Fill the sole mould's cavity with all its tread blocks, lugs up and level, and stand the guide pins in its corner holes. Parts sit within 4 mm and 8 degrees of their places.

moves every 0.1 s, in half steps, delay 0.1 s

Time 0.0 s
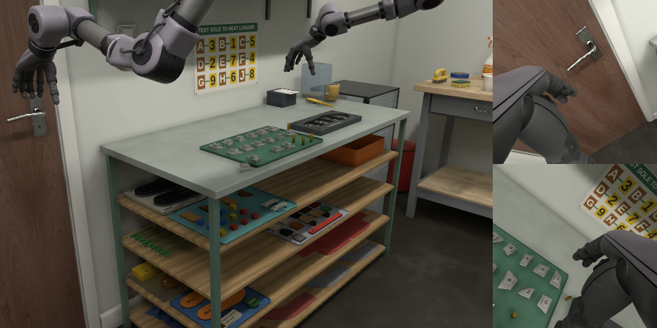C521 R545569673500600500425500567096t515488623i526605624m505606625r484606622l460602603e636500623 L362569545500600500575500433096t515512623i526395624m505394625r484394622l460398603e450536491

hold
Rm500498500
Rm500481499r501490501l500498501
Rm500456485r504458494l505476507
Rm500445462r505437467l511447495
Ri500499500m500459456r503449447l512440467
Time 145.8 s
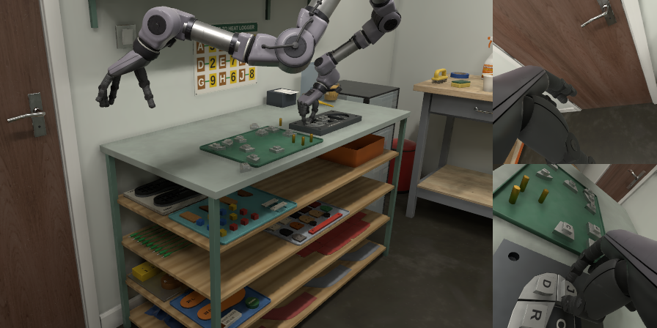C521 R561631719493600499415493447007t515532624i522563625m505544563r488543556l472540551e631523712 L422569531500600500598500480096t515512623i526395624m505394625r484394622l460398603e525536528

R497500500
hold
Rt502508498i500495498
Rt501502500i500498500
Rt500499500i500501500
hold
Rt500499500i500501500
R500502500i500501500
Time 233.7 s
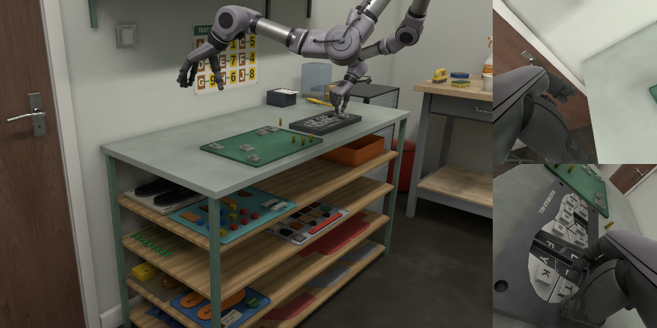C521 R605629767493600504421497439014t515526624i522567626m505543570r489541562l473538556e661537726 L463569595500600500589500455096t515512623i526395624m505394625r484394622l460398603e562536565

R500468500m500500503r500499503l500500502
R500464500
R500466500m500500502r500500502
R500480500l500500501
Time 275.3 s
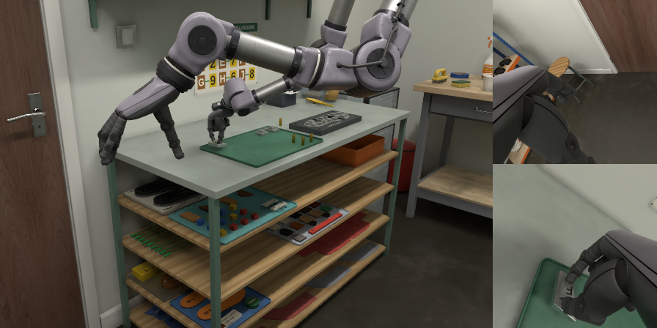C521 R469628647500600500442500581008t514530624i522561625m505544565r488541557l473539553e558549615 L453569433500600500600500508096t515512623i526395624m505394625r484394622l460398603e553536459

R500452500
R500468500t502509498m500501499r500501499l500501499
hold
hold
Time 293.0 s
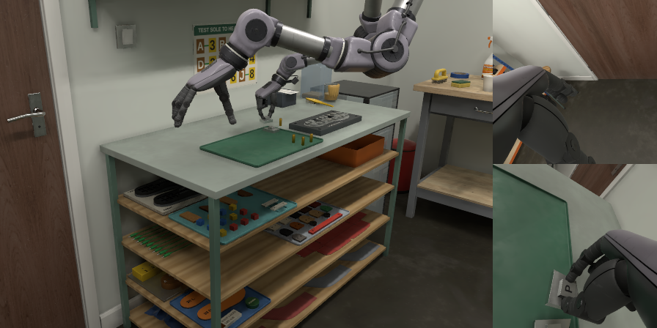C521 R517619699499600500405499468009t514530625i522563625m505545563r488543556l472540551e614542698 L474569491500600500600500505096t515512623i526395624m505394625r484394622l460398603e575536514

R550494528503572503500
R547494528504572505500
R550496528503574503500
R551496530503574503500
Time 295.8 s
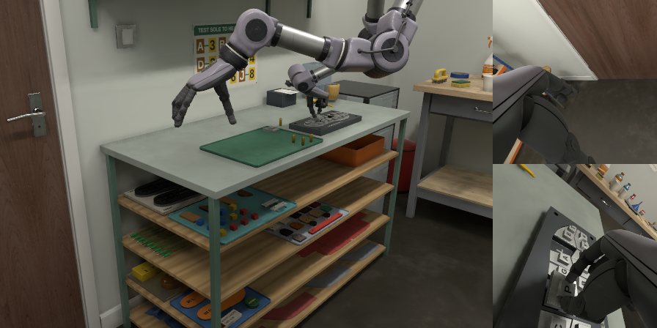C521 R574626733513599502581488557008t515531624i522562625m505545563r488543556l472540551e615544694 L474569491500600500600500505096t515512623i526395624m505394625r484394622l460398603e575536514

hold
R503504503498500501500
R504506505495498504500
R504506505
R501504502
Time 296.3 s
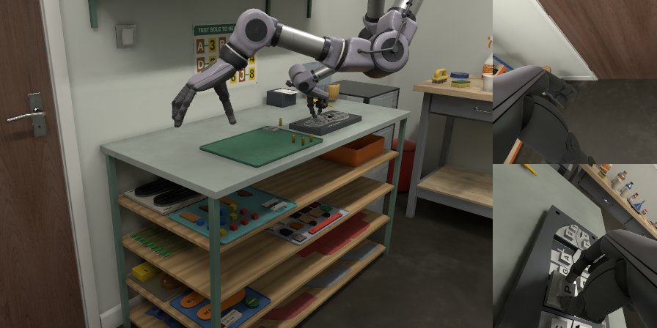C521 R574627734512599501581490558008t515531624i522562625m505545563r488543556l472540551e616544694 L474569491500600500600500505096t515512623i526395624m505394625r484394622l460398603e575536514

R499504498
R497502500
R497500500
R497500500
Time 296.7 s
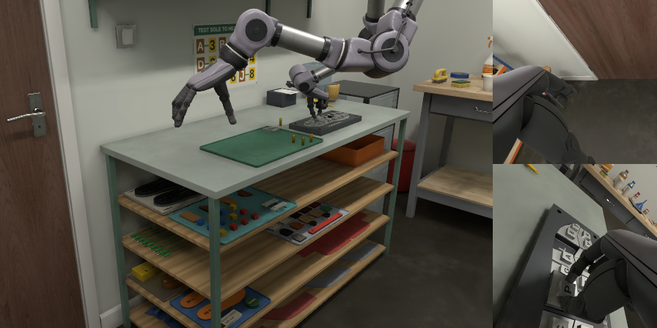C521 R574627734511599500581490558008t515531624i522562625m505545563r488543556l472540551e616544695 L474569491500600500600500505096t515512623i526395624m505394625r484394622l460398603e575536514

R499502498
R500504500500500503500
R501504502499500508500
R504504502498500510500
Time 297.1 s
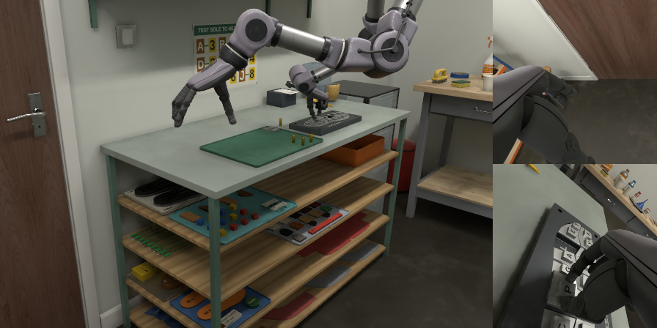C521 R574628734510599500581492558008t515531624i522562625m505545563r488543556l472540551e616544694 L474569491500600500600500505096t515512623i526395624m505394625r484394622l460398603e575536514

hold
R500500500500500503500
hold
hold
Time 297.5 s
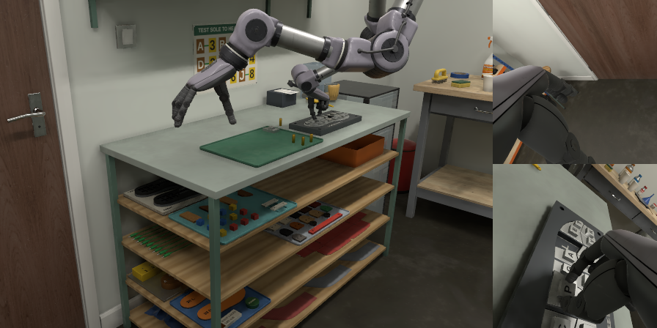C521 R574628734506600500581495558008t515531625i522562625m505545563r488543556l472540551e618543695 L474569491500600500600500505096t515512623i526395624m505394625r484394622l460398603e575536514

R503504500500500506500
R506508500498500513500
R507508502498500513500
R501504502499500508500
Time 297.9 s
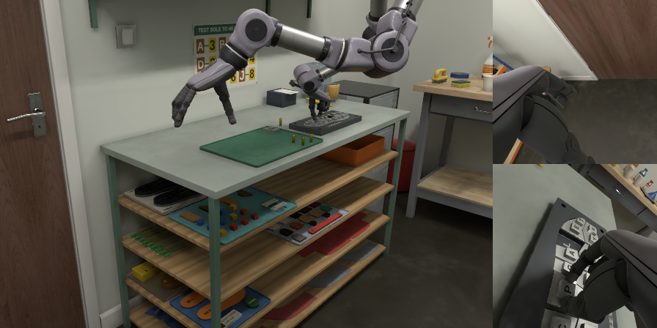C521 R575629734501600499581500558008t515531625i522562625m505545563r488543556l472540551e621542696 L474569491500600500600500505096t515512623i526395624m505394625r484394622l460398603e575536514

R500504500
R500506500
hold
hold
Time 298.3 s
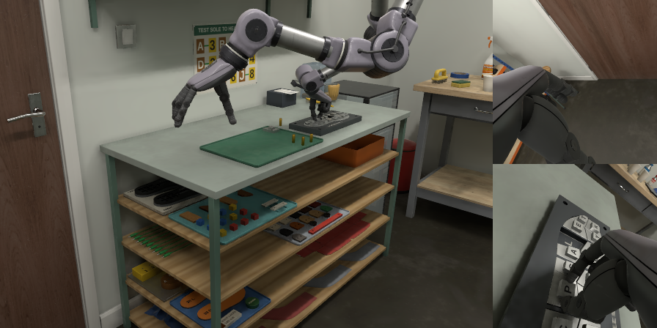C521 R575630734498600499581502558008t515531625i522562625m505545563r488543556l472540551e622542696 L474569491500600500600500505096t515512623i526395624m505394625r484394622l460398603e575536514

hold
Rt501507498i500493498
Rt500502499i500498499
Rt500499500i500501500
hold
Rt500499500i500501500
Ri500501500
Rt500497500i500503500
hold
Ri500503500
hold
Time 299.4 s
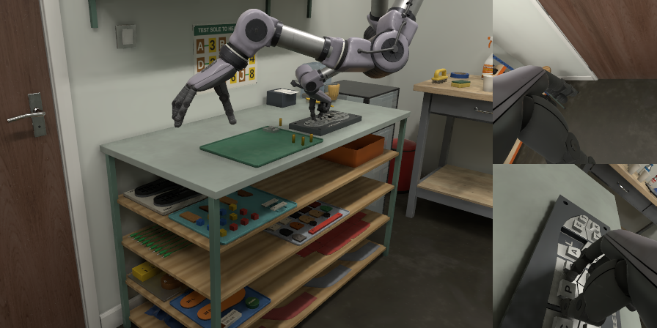C521 R574630734498600499581502558013t514527625i522565625m505545563r488543556l472540551e622542696 L474569491500600500600500505096t515512623i526395624m505394625r484394622l460398603e575536514

R500494500
R500482500
R500470500m500500502r500499502l500499501
R489460493t501500500i500499500m500499505r500499505l500499504
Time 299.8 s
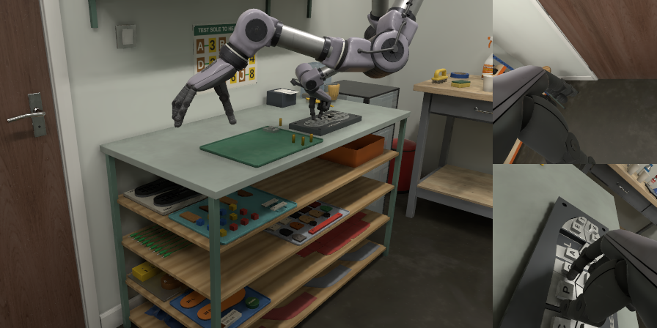C521 R574628734498600499581502558015t514526625i522567625m505545563r488543556l472540551e623541697 L474569491500600500600500505096t515512623i526395624m505394625r484394622l460398603e575536514

R473456486m500500506r500499505l501497505
R444466471502500499500m500500506r500499505l501498506
R421482459m500500506r500499505
R405494447502500496500m500499505r500499504l500500503
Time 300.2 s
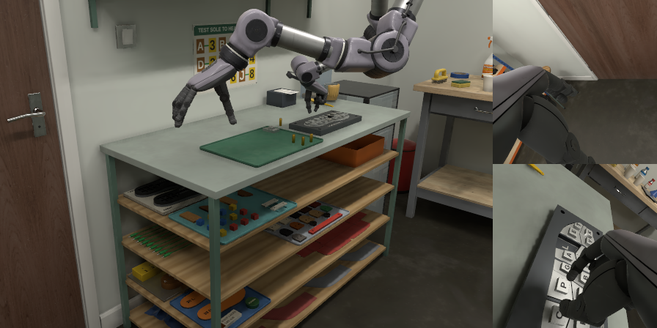C521 R567620730499600500581501558014t515526624i522566625m505544570r488541562l473537557e622541698 L474570491500600500600500505096t515512623i526395624m505394625r484394622l460398603e575536514

R404498448503500495500r500499503
R401500445
R404502448503500497500
R408502450503500497500
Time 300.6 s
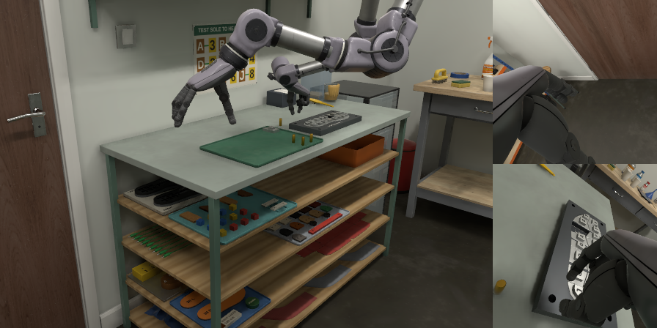C521 R547620719501600501581498558014t515526624i522566625m505543574r489540566l473537559e604548685 L474569491500600500600500505096t515512623i526395624m505394625r484394622l460398603e575536514

R413500453503500497500
R423502458503500497500
R432506463
R446514470503500500500
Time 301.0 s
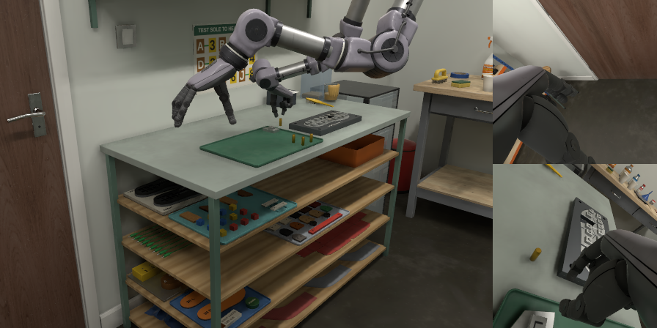C521 R530621710504600503581495558014t515526624i522566625m505543574r489540566l473537559e584548674 L474569491500600500600500505096t515512623i526395624m505394625r484394622l460398603e575536514

R459520477503500500500
R478524487
R492524496500500500500
R500516500
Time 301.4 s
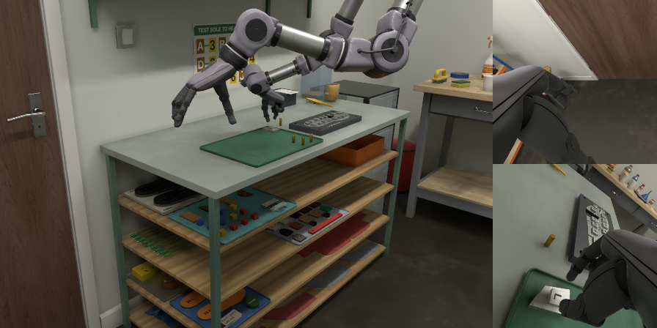C521 R523625706504600504581494558014t515526624i522566625m505543574r489540566l473537559e572545669 L474569491500600500600500505096t515512623i526395624m505394625r484394622l460398603e575536514

hold
hold
hold
R500512500
R500524497
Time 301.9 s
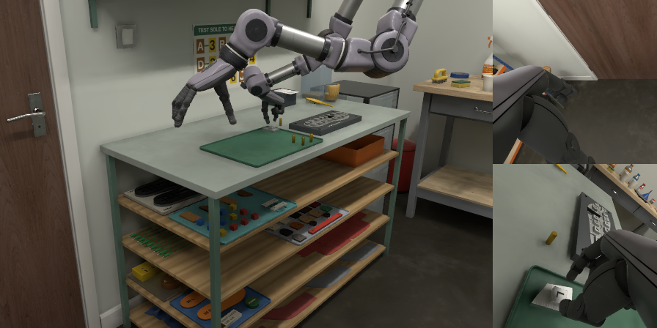C521 R523626706504600504581495558014t515526624i522566625m505543574r489540566l473537559e571545669 L474569491500600500600500505096t515512623i526395624m505394625r484394622l460398603e575536514

R500528497
R500524500
R501518502
R500514500
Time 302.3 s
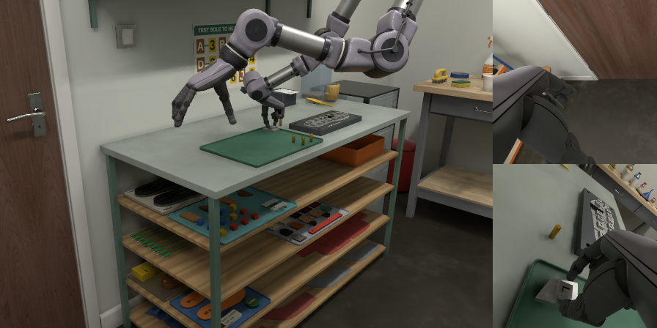C521 R523631706504600504581494558014t515526624i522566625m505543574r489540566l473537559e567543668 L474569491500600500600500505096t515512623i526395624m505394625r484394622l460398603e575536514

R500510500
hold
R500502500
hold
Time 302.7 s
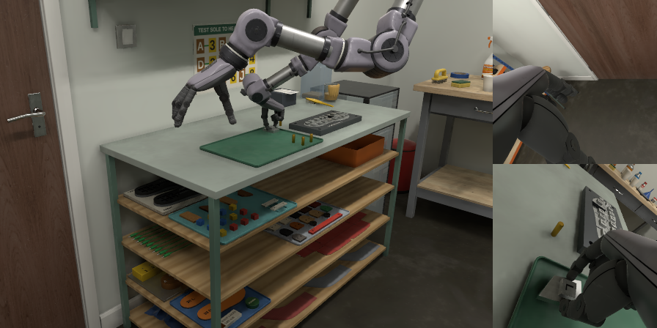C521 R523633706504600504581494558014t515526624i522566625m505543574r489540566l473537559e565542667 L474569491500600500600500505096t515512623i526395624m505394625r484394622l460398603e575536514

Ri500497501
hold
Ri500496500
Ri499493500
hold
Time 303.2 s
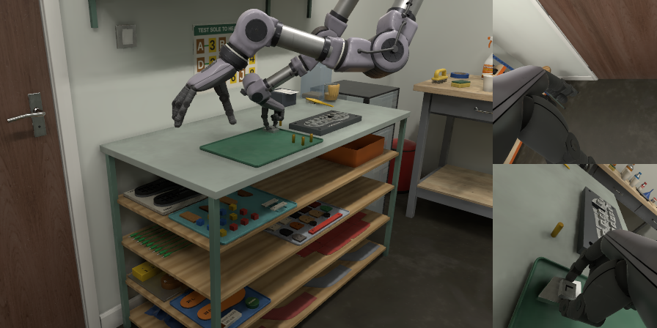C521 R523633706504600504581494558013t515526625i522564626m505543574r489540566l473537559e565542667 L474569491500600500600500505096t515512623i526395624m505394625r484394622l460398603e575536514

Rt500501500i500498500
Rt501506499i500496498m500500499
Rt501510498i500492497m500500497r500500497l500500498
Ri499491497
Rt500509498i499490497m500500497r500500497l500500497
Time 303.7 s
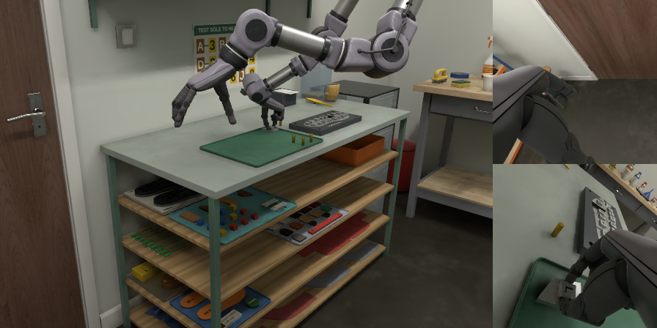C521 R523633706504600504581494558009t515528624i522561626m505543573r489540565l473537559e565542667 L474569491500600500600500505096t515512623i526395624m505394625r484394622l460398603e575536514

R502502499m500500497r500500497
Rt501509498m500500497l500500498
R502500499m500500497r500500497l500500498
R502498499
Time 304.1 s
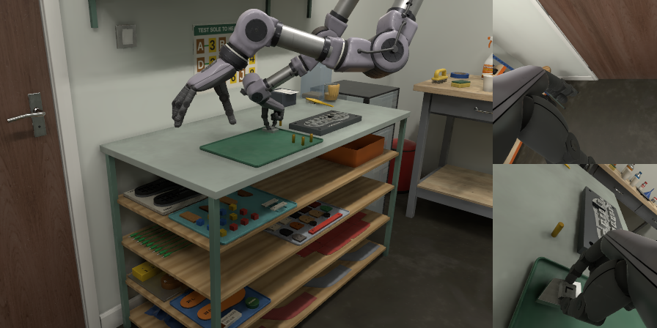C521 R523633706504600504581494558008t515529624i522561626m505544569r489540561l473537556e565543668 L474569491500600500600500505096t515512623i526395624m505394625r484394622l460398603e575536514

R502492499m500500497r500501497l500501498
R500484500
R498470501m500500497r500501498l500501498
R500458500
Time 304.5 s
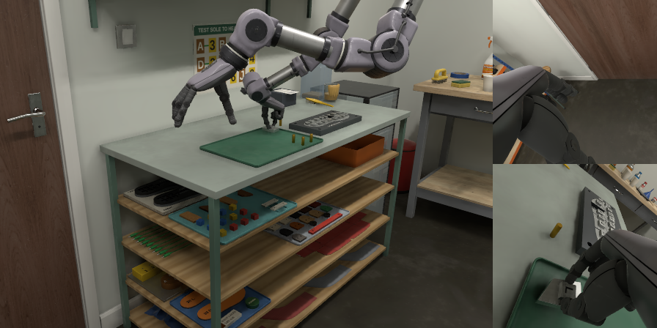C521 R523631706504600504581495558008t514529624i522560626m505544566r488541558l473538553e567543668 L474569491500600500600500505096t515512623i526395624m505394625r484394622l460398603e575536514

R500448500m500501498r500501499l500501498
R501450502
R501468502
R500488500
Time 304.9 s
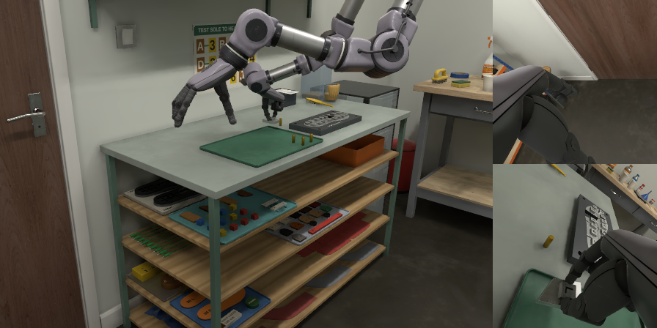C521 R523622706504600504581495558009t514529624i522560626m505544563r488542556l472539551e574546669 L474569491500600500600500505096t515512623i526395624m505394625r484394622l460398603e575536514

hold
hold
B501500500
B506493500
B513482501
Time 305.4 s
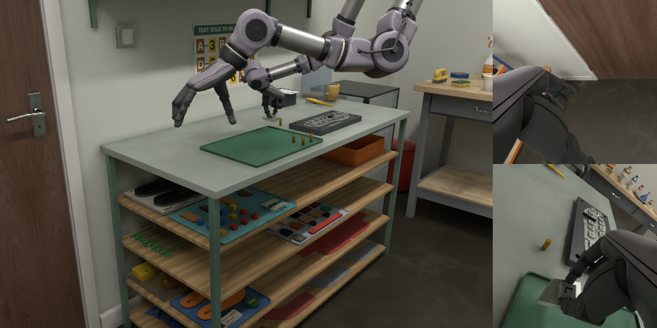C521 R523620706504600504581495558009t514529624i522560626m505545563r488542556l472539551e574546669 L474569491500600500600500505096t515512623i526395624m505394625r484394622l460398603e574536514

B519474501
B519474501
B512485500
hold
